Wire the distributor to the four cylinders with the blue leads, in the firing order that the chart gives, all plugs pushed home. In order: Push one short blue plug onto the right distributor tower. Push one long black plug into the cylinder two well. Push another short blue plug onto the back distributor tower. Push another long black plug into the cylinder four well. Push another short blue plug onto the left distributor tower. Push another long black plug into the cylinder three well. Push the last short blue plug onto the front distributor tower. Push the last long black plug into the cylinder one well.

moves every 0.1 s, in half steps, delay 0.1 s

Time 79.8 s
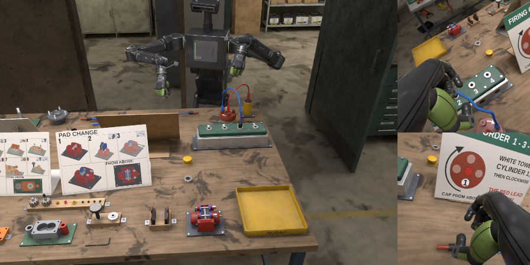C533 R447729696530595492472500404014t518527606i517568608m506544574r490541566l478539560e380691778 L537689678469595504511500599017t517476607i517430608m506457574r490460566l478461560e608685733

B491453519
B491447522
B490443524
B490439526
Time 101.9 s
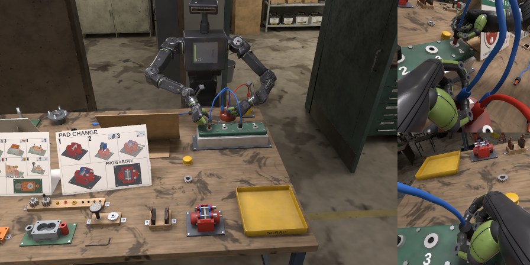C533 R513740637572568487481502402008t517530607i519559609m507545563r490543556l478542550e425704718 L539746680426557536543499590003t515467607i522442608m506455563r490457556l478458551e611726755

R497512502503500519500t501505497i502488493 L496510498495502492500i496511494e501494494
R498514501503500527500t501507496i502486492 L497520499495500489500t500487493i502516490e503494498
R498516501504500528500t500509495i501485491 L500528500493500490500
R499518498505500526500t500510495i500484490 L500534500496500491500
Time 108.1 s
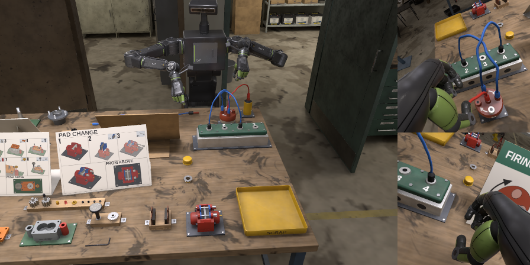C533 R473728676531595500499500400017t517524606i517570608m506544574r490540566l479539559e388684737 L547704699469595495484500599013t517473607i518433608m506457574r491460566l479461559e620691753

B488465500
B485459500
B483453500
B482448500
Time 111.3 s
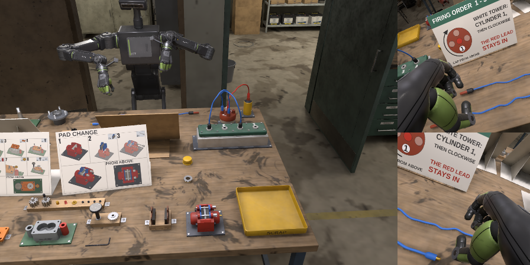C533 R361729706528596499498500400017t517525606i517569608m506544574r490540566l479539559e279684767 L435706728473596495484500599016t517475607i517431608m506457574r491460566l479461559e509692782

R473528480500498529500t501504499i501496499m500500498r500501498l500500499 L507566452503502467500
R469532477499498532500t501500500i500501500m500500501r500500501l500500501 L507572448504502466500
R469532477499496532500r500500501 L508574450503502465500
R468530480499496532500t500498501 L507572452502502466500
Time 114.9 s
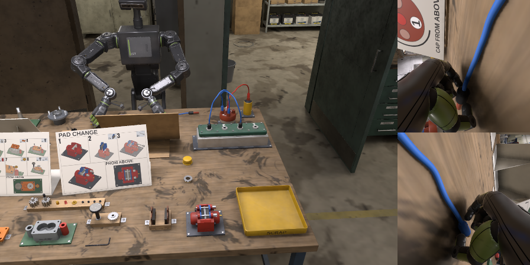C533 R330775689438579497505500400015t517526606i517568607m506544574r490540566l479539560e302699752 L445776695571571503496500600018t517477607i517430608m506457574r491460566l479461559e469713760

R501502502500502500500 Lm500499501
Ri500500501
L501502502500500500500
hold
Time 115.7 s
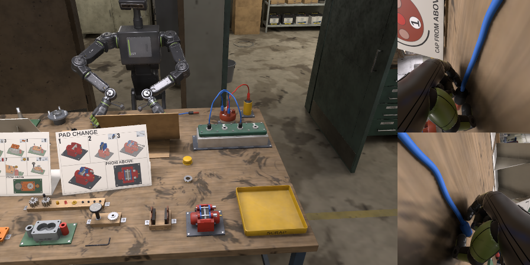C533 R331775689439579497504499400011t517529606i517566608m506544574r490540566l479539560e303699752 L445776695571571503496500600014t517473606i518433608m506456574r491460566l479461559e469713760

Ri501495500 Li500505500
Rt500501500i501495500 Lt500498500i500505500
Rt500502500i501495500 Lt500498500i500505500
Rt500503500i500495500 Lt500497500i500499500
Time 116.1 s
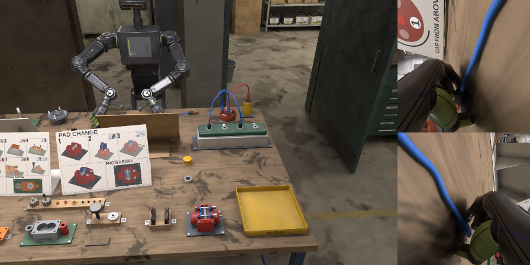C533 R330775689439579497504499400007t517531606i518562608m506544574r490540566l479539560e303699752 L445776695571571503496500600009t517471606i518437608m506456574r491460566l479461559e469713760

Rt500501500i500495500 Lt500501500i500501500
Rt500501499i500497499 Lt501496498i501506497m500500499r500500498l500499499
Rt501506496i501493496m500500497r500500497l500500498 Lt501490495i502512494m500500497r500500497l501500497
Rt502512494i503488493l501500497 Lt502486494i503514493m500500497l501500497
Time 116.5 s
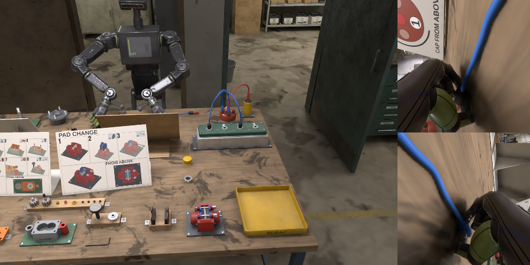C533 R330775689439579497504499400005t517532606i518560607m506544573r490540565l478539559e303699752 L446776695571571503496500600007t517470606i518438607m506456572r491460564l479461558e469713760

Rt502513494i503487493m500500497r500500497 L500502504m500500497r500500497l501500497
Rt501513494i502486493m500500497r500500497l501501497 Lt502486494i503514493m500500497r499500497
Rt501513494m500500497r500500497 Lm500500497l500500498
R502502503m501500497r500500497l500500498 L499502506m500500497r500500497l500500498
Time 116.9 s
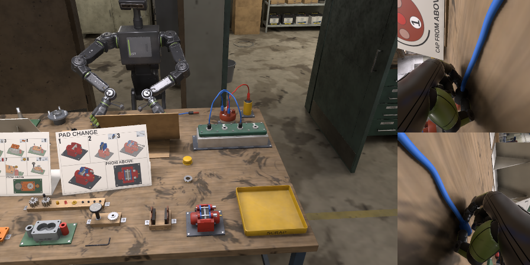C533 R330775689439579497504499400003t518534605i518560607m506544570r490540562l479540556e302699752 L446776695571571503496501600006t518468606i520438607m506456569r490460561l479461555e470713760

R501488502500500496500m500500497r500500497l500500498 L496492505502502506500
R502472503498502489500 L496476505500500512500m500500497r500499497l500499498
R505452504495506482500t501511494i502487493m500500497r500501497l500501498e474470507 L499452506498498518500
R507442507493510474500t501507497i502491496m500500497l500501498 L501438509497498525500t501492497i498511495m500500497r500499498l500499498
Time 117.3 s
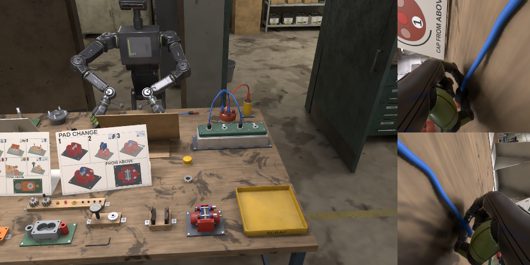C533 R331771689443582497502498400003t518534606i518560608m506544566r490540559l479540553e299696753 L445773695566575503496501600005t518468606i522439608m506456565r490459558l479460553e474710760

R511442510492512469500t500505498i501493497l500501498 L503436512496498531500t501496499i497507497m500499498r500499498
R514446510491510468500m500501498r500501499 L504440514496496534500t501496498l500499499e552472518
R516450511490510466500l500501499 L503444515497496535500m500499499r499499499
R518450510492512465500t501505498r499502499 L501444513497498535500r499498499
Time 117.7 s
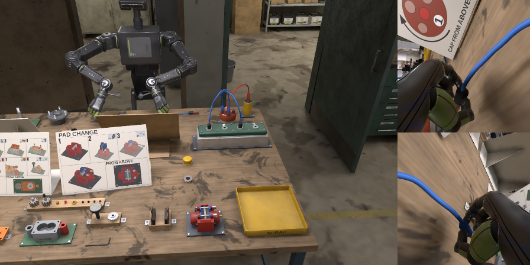C533 R334760691463593495494492401004t517533606i518560608m506544563r490541557l478541551e290691758 L445760698547588501493502600006t518468606i518438608m506455563r490458556l478459551e486705764

R519452511492512465500 L500446514497498535500
R522450512490512466500 L498444516497496535500
R525452513490512466500 L495444515497496535500
R525452513490512466500 L493446514495496537500
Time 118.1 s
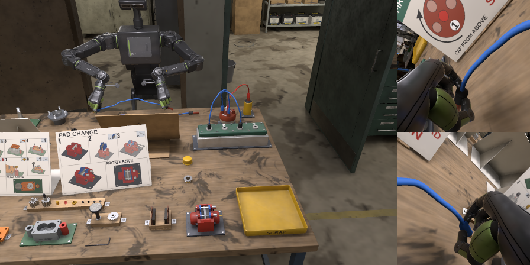C533 R339750693488599490482488402004t517533606i518560608m506545563r490543556l478542551e284690762 L443749700522598499490503599007t519468606i518438608m506455562r490457556l478459551e495702770

R528454513492510465500 L493446514495498537500
R528454513492510465500e484492515 L491446515496498534500e530486524
R530454514490512466500 L490446514496498534500
R530454514490512466500 L488446515497496535500
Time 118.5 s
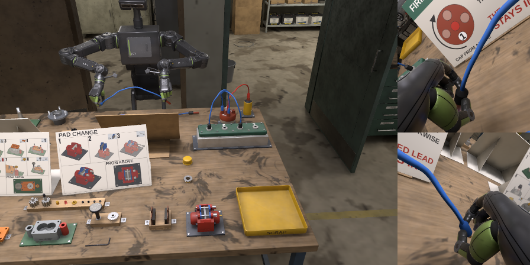C533 R346740695513598483471487405004t518533606i518560608m506545563r490543556l478542551e280689766 L440738703496600496488504599007t519468606i518438608m506455562r490457556l478459551e502700776

R532454513490512466500 L486448516497496535500
R532454513490512466500 L485446514497498535500
R536456515492510465500 L484448513497498535500
R538456514491510463500 L483450514495498537500
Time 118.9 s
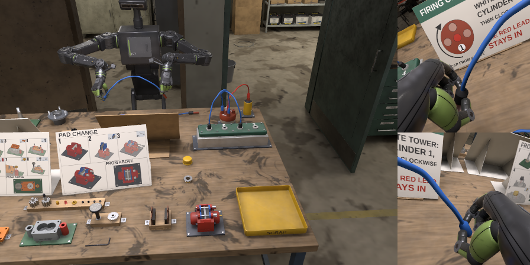C533 R354730697535590474460489409004t518533606i518560608m506545563r490543556l478542551e278690768 L436726705469595492484503599007t519468606i518438608m506455562r490457556l478459551e507699781

R538454514489510464500 L481450515495498537500
R539454516490512466500e504500495 L479448516497496535500
R540454514490512466500 L478450514497496535500
R540458514491510468500 L479452511496498534500e509500513
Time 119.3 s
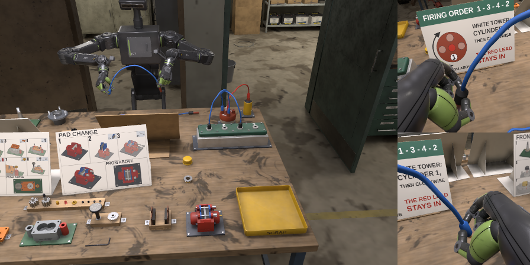C533 R363720700555575464450495413004t518533606i518560608m506545563r490543556l478542551e279691768 L431715708445583488481501598007t519468606i518438608m506455562r490457556l478459551e510700785

R534466512492508472500 L483460511497498528500
R524474508494506480500 L487472509497498521500
R512486507498504489500 L492486505
L498494504499500503500
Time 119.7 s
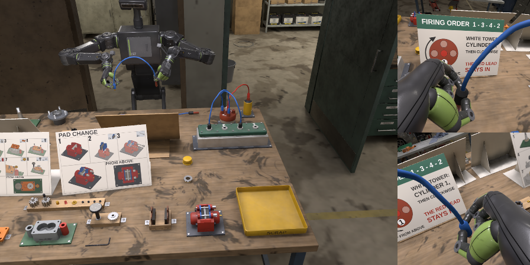C533 R370713701565562457445500417004t518533606i518560608m506545563r490543556l478542551e281693766 L427708710431571486480500598007t519468606i518438608m506455562r490457556l478459551e511701787

hold
hold
Lt499496498
R501498502
B500501499
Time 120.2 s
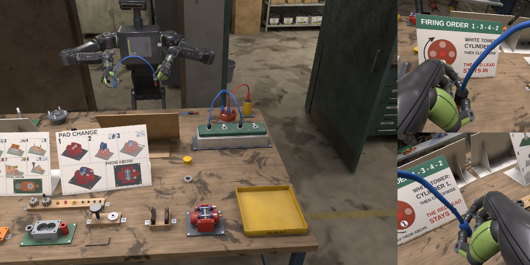C533 R370713701565562457445500417004t518533606i518560608m506545563r490543556l478542551e281693766 L427707710431571486480500598007t518468606i518438608m506455562r490457556l478459551e511701788

B498503498
B496507496
B494511494
Ri501493495 B492514491
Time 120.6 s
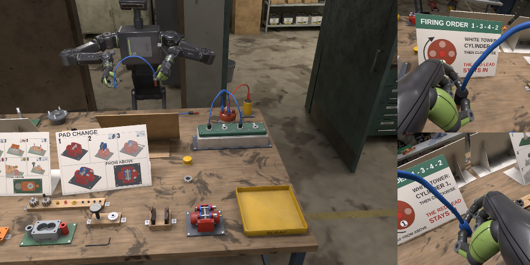C533 R371713703565562456444500417004t518533606i518560608m506545563r490543556l478542551e282693769 L428707711431571487481500598007t518468606i518438608m506455562r490457556l478459551e513701788

B490518489
B488521487
B486525485
L501498502 B485528482
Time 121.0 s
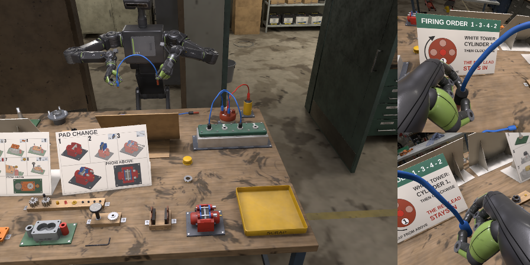C533 R374713709563562454441500419004t518533606i518560608m506545563r490543556l478542551e289693779 L431707714430571489484500599007t518468606i518438608m506455562r490457556l478459551e520701789

B483532480
B481535478
B480538477
B478541475
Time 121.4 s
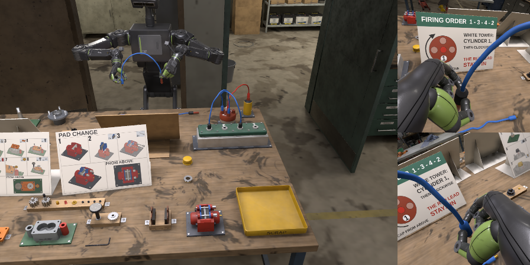C533 R380713719560562450436500423004t518533606i518560608m506545563r490543556l478542551e300693794 L437707721430571493490500600007t518468606i518438608m506455562r490457556l478459551e531701789

R501498502 B476544473
B475546471
B475549470
B473552468
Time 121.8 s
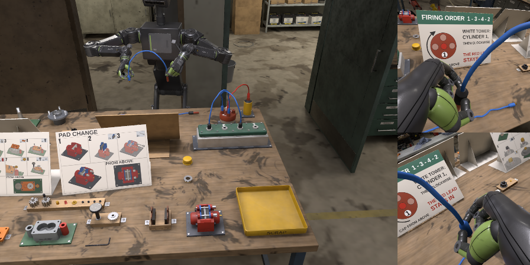C533 R389713731556562445430500429004t518533606i518560608m506545563r490543556l478542551e316693814 L446707729429571499499500600007t518468606i518438608m506455562r490457556l478459551e546701789

B472554467
B470556465
B469558464
B468561463
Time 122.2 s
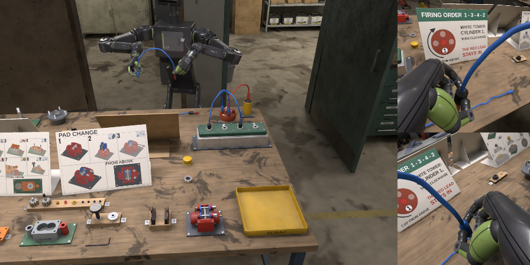C533 R403713748549562439422500438004t518533606i518560608m506545563r490543556l478542551e338693836 L460707738430571507510500599007t518468606i518438608m506455562r490457556l478459551e564701787

B468562463
B468562462
Lt499496498i502508496 B467564461
B466565460
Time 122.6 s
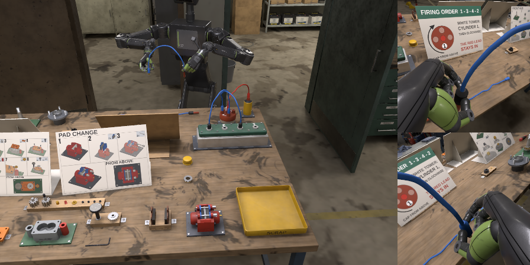C533 R418713760543562434416500446004t518533606i518560608m506545563r490543556l478542551e365693858 L473707745431571514520500598007t518468606i518438608m506455562r490457556l478459551e584701782

B466567459
B466566459
B465567459
B465567459
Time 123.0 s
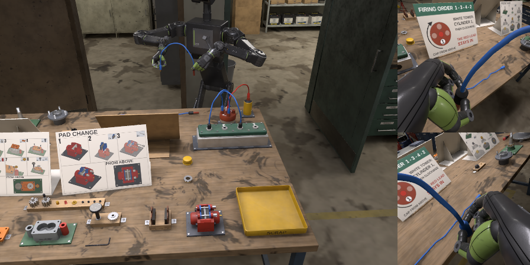C533 R437713774534562429410500457004t518533606i518560608m506545563r490543556l478542551e396693877 L490707752433571523532500595007t517468606i519438608m506455562r490457556l478459551e604701775

B465567459
B466566459
B466567459
B466566460
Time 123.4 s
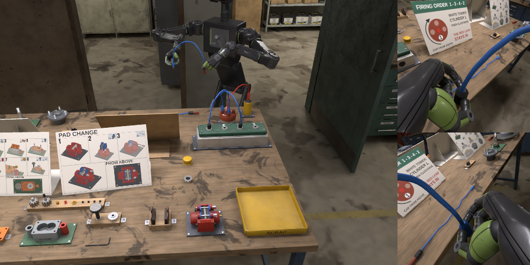C533 R460713786524562425405500470004t518533606i518560608m506545563r490543556l478542551e430693892 L509707757437571532545500589007t517468606i519438608m506455562r490457556l478459551e623701765

B467564461
B467564461
B468562462
B468561463
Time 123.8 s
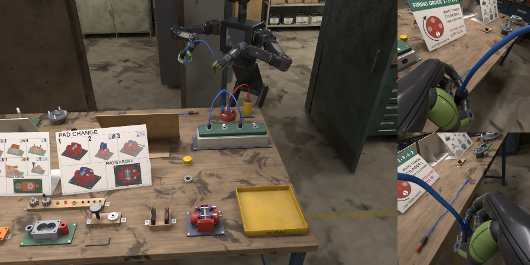C533 R481713794515562423402500481004t518533606i518560608m506545563r490543556l478542551e464693903 L526707759441571539556500583007t517468606i519438608m506455562r490457556l478459551e640701754

B469559463
B470558464
B471555466
B472553468
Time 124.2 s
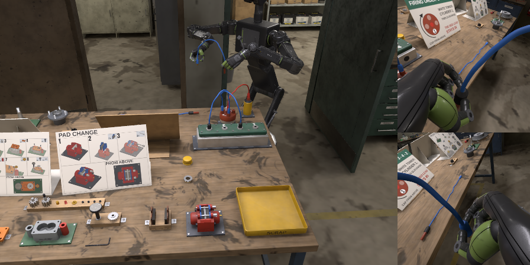C533 R498713798507562422400500491004t518533606i518560608m506545563r490543556l478542551e496693909 L540707759445571545563500577007t517468606i519438608m506455562r490457556l478459551e655701742

B473551469
B474549470
B476546471
B478543474
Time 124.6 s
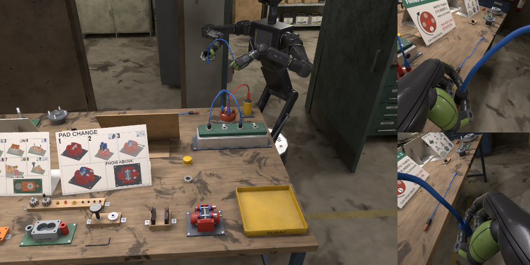C533 R518713801499562421400500501004t518533606i518560608m506545563r490543556l478542551e523693911 L555707758450571550571500570007t517468606i519438608m506455562r490457556l478459551e666701730

B478540475
B480536477
B482534479
B484531481
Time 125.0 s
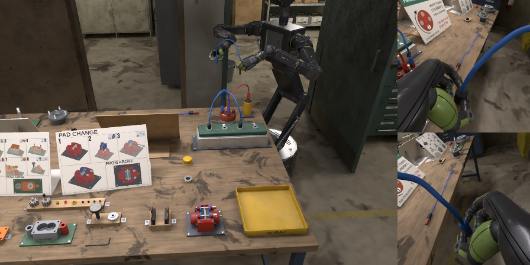C533 R529713802494562422400500508004t518533606i518560608m506545563r490543556l478542551e544693912 L564707756454571553575500566007t517468606i519438608m506455562r490457556l478459551e673701720

B485527483
Lt501496498 B487523486
Rt500505499i502492496 B489520488
B491517490
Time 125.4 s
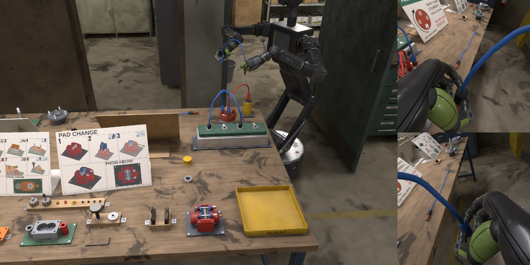C533 R539713801490562422401500512004t518533606i518560608m506545563r490543556l478542551e557693911 L571707754456571555578500562007t517469606i519438608m506455562r490457556l478459551e678701714

B492513491
B494509494
B497506496
hold
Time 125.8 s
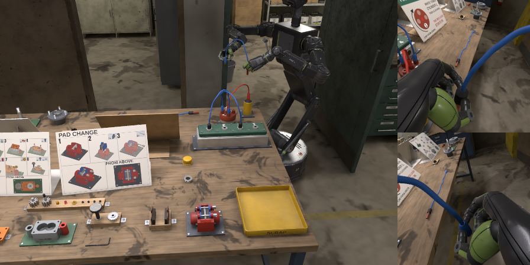C533 R543713802488562422401500515005t517533607i519560608m506545563r490543556l478542551e563693910 L574707754457571556580500560007t518469606i519438608m506455562r490457556l478459551e680701711

B500502499
B500505497
B499510494
B499515492
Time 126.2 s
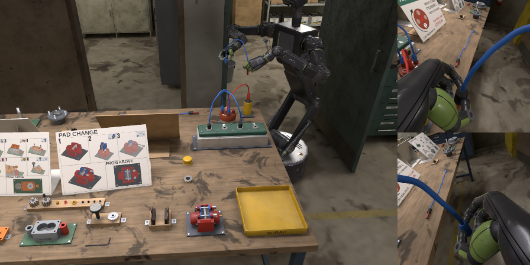C533 R543713802488562422401500516005t517533607i519560608m506545563r490543556l478542551e565693910 L574707754458571557581500559007t518469606i519438608m506455562r490457556l478459551e680701709

B499519490
B499523488
B499527486
B499531483
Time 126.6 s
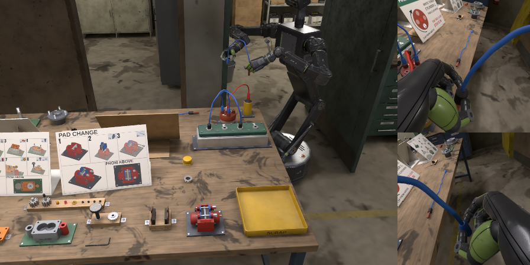C533 R547713798485562423402500519005t517533607i519560608m506545563r490543556l478542551e573693905 L576707749460571558583500556007t518469606i519438608m506455562r490457556l478459551e681701701

B499534481
B499538479
B499541477
B498544475
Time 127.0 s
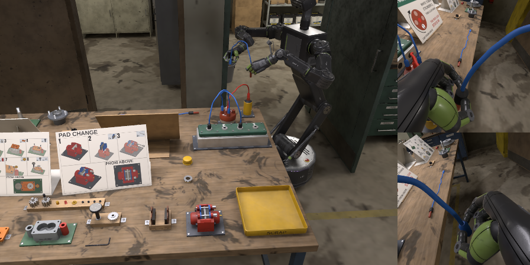C533 R552713793481562424403500525005t517533607i519560608m506545563r490543556l478542551e585693897 L578707742464571560586500552007t518469606i519438608m506455562r490457556l478459551e680701686

B498548474
B499551472
B499554470
B498556469
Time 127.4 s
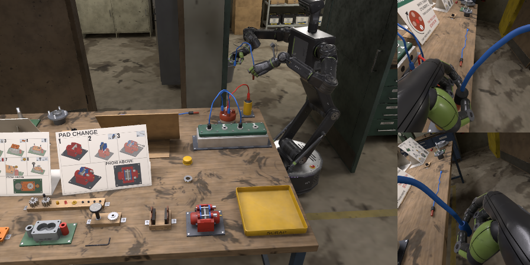C533 R559713784474562426405500533005t517533607i519560608m506545563r490543556l478542551e601693885 L582707732469571563590500545007t518469606i519438608m506455562r490457556l478459551e678701667

B498559468
B499561467
B499562466
B499564464
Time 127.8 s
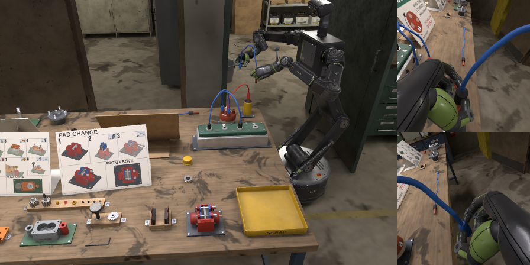C533 R568713771466562429410500543005t517533607i519560608m506545563r490543556l478542551e619693869 L584707717476571566594500534007t518469606i519438608m506455562r490457556l478459551e673701645

B498566463
Rt501506497i500493496 B498567463
B499568463
B499567463
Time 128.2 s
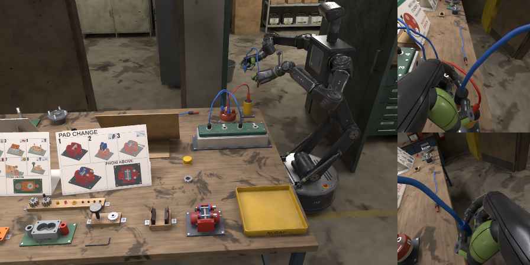C533 R575713758459562433415500553005t517533606i518560608m506545563r490543556l478542551e637693850 L585707702483571569597500523007t518469606i519438608m506455562r490457556l478459551e665701620

B499569462
B499569462
B499569462
B498568462
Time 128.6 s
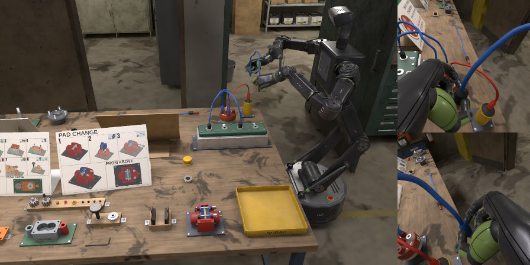C533 R580713743451562439422500562005t517533606i518560608m506545563r490543556l478542551e652693827 L584707686492571570599500512007t518469606i519438608m506455562r490457556l478459551e654701596

B498568462
B499567463
B499566464
B498564465
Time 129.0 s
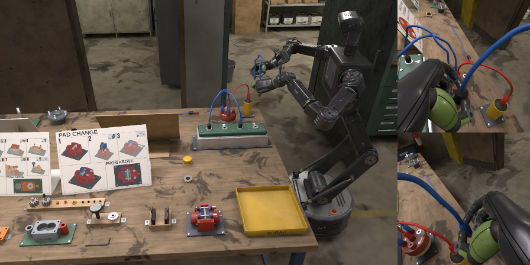C533 R584713731445562444428500570005t517533606i518560608m506545563r490543556l478542551e665693804 L582707673499571571600500502007t518469606i519438608m506455562r490457556l478459551e641701574

B498562466
B499560467
B499559468
B499556469
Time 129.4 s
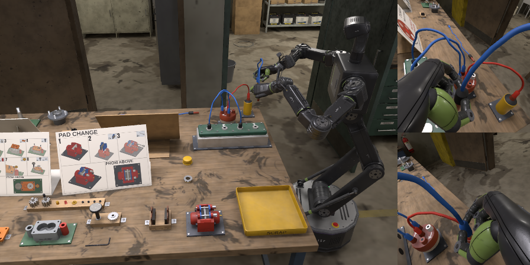C533 R586713717440562450436500577005t517533606i518560608m506545563r490543556l478542551e674693782 L578707660506571570600500492007t518469606i519438608m506455562r490457556l478459551e627701556

B498554470
B498550472
B499547474
B499544476
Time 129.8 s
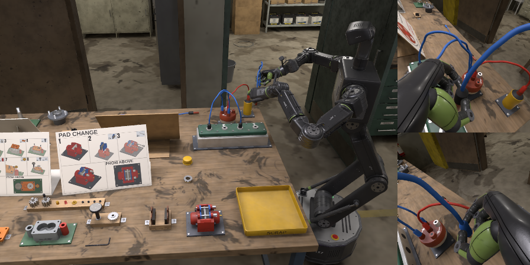C533 R587713703435562456444500583005t517533606i518560608m506545563r490543556l478542551e681693763 L573707648513571570598500482007t518469606i519438608m506455562r490457556l478459551e614701541

B499541477
B499537479
B499534481
B498530484
